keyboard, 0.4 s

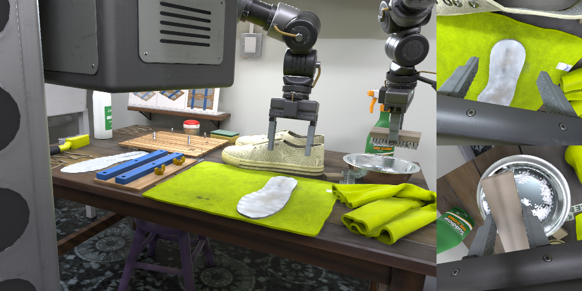R 452 157 854, 14 97 19, -56 24 -80, 36. L 184 204 834, -8 99 -15, 91 0 -42, 82. Base. Camera 291, 1 24 97, 100 -4 0

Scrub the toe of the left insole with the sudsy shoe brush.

R> a18 f47 w11 i1 x36 L> a10 f55 s22
